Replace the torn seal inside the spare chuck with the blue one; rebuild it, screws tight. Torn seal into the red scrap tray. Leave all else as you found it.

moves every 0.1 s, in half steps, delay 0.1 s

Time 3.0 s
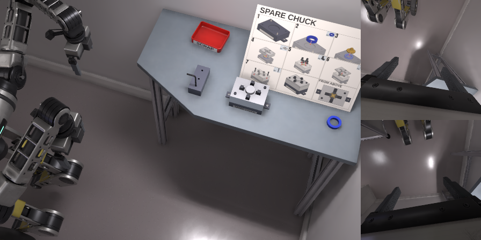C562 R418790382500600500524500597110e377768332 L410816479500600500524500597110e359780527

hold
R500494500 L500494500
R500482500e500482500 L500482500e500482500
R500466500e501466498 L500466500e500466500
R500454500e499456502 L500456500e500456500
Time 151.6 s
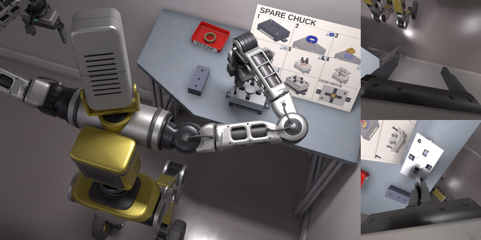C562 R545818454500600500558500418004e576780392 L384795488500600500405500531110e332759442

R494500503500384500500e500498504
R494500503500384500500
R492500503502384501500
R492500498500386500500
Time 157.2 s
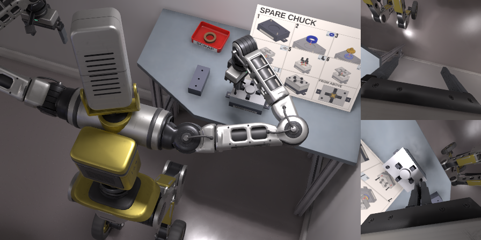C562 R545818452500600500434500425004e576781389 L383795488500600500405500531110e332759442

hold
hold
R501498503500480500500
R503498504500454500500
R503498504500424500500e500498500
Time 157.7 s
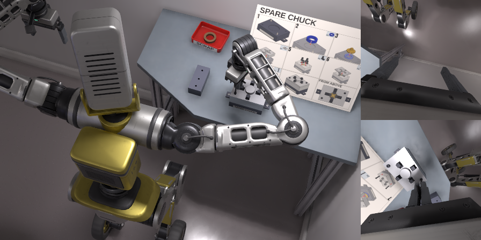C562 R545818452500600500443500418004e576781390 L383795488500600500405500531110e332759442

R502500505500398500500
R501500507500386500500
R499500506500384500500
R496500507500384500500e500496504
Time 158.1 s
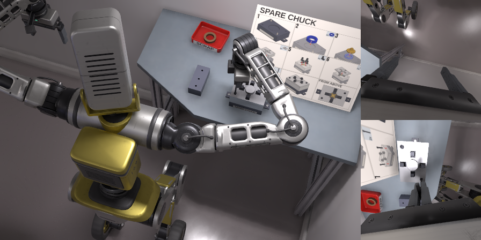C562 R545818453500600500506500400004e576781391 L383795488500600500405500531110e332759442

R496500507500384500500e500494504
R495500504502386501500e499500506
R495500504500386500500
R495500502500384500500
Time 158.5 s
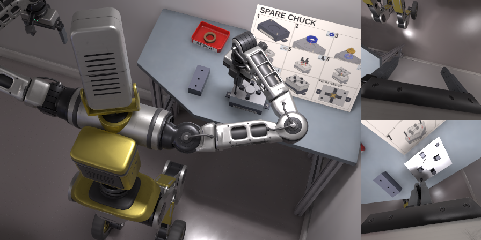C562 R545818455500600500581500441004e576780392 L383795488500600500405500531110e332759442

R493500501500384500500
R494500499500384500500e499498502
R494500499500384500500
R493498496500384500500
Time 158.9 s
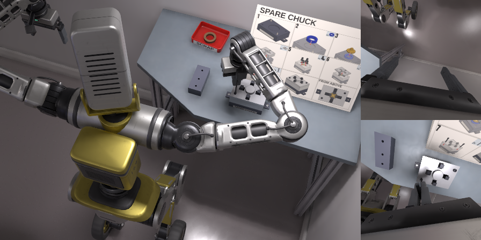C562 R543818455500600500597500526004e576781393 L384795488500600500405500531110e332759442

R494500495500384500500
R497500494499384502500
R497500494499384502500e500498496
R499500493500384500500
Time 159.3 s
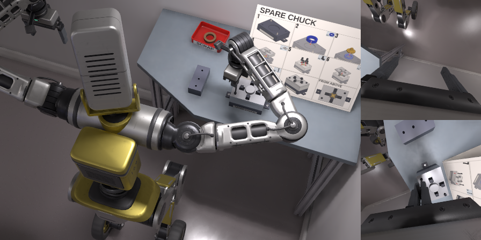C562 R542818454500600500540500591004e576782393 L383795488500600500405500531110e332759442

R501500494500384500500
R504500493500384500500
R504500493500384500500
R505500496500384500500
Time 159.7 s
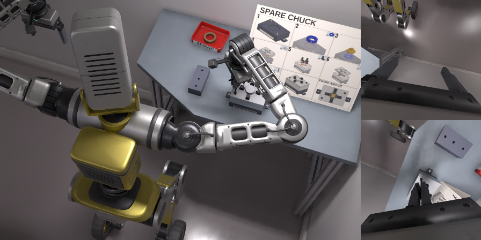C562 R542818452500600500445500583004e576783392 L383795488500600500405500531110e332759442

R505500496500390500500e500502496
R504502497500414500500
R503502499500442500500
R503504499500472500500
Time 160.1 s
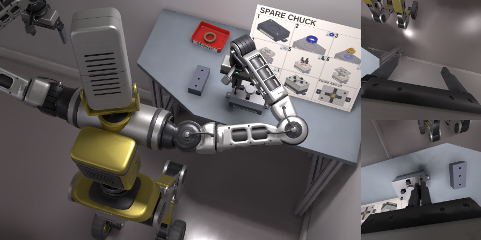C562 R543818452500600500405500530004e576784391 L383795488500600500405500531110e332759442

R502506501
R500506500500504500500
R498506499500506500500
R500504500500504500500
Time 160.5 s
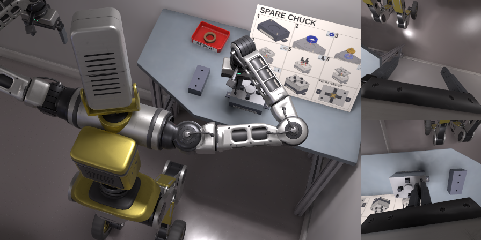C562 R543819452500600500402500519004e576784391 L383795488500600500405500531110e332759442

R500500500500502500500
hold
hold
R497500501500524500500
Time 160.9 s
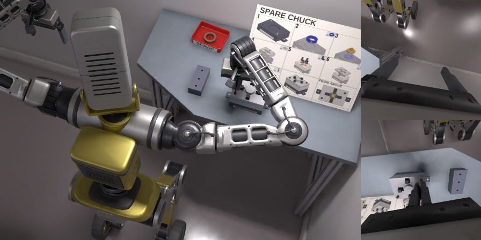C562 R543819452500600500402500521004e576784390 L383795488500600500405500531110e332759442

R496500503500554500500
R496500503500582500500e499494502
R495500504500604500500
R495500506500614500500
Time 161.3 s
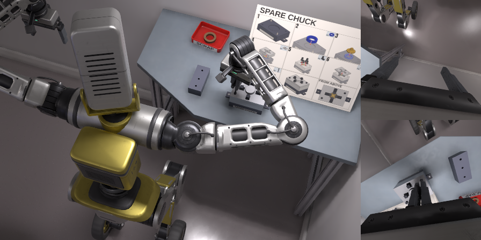C562 R542820452500600500423500564004e576784391 L383795488500600500405500531110e332759442

R496500507500616500500
R499500506502616501500e497490501
R499500506502616501500
R501500507500616500500
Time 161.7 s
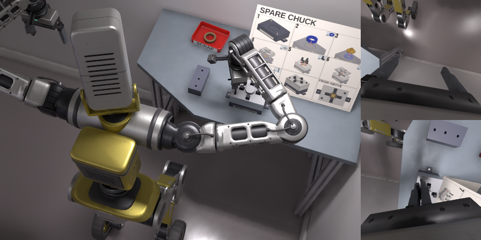C562 R542820453499600500501500600004e576782392 L383795488500600500405500531110e332759442

R503500508500614500500
R503500506500616500500
R504500505501616498500
R505500503501616498500e499492497
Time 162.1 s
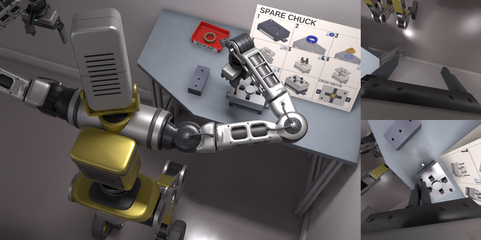C562 R543820455499600500578500562004e576782393 L384795488500600500405500531110e332759442

R506500501500616500500
R506500501500616500500
R507500499500616500500
R506500497500616500500
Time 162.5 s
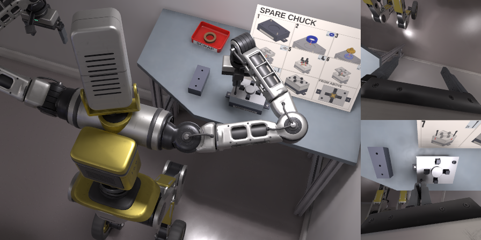C562 R544820455500600500595500468004e576781392 L384795488500600500405500531110e332759442

R506500497500616500500e499494493
R505500496500616500500
R503500495500616500500
R501500494500616500500
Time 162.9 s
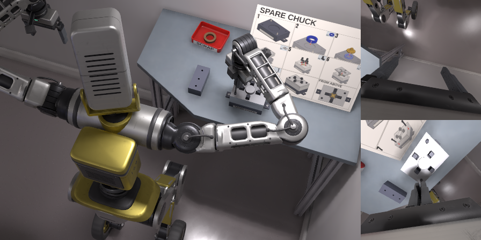C562 R545820454500600500544500410004e576781391 L383795488500600500405500531110e332759442

R499500493500616500500
R499500493499616502500
R497500494499610502500e499494493
R496500495500590500500
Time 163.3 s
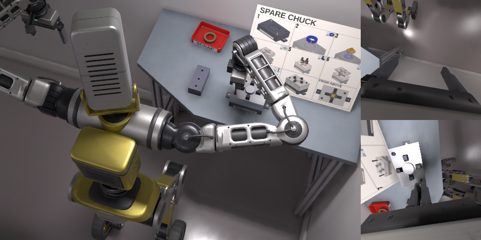C562 R545820452500600500450500413004e576781389 L384795488500600500405500531110e332759442

R497500496500564500500
R498498499499524502500
R500496500499492502500
R500492500500484500500
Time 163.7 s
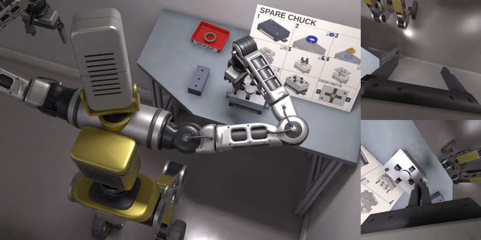C562 R545819452500600499431500428004e576781389 L384795488500600500405500531110e332759442

R500490500500490500500
hold
hold
hold
R501500503500480500500
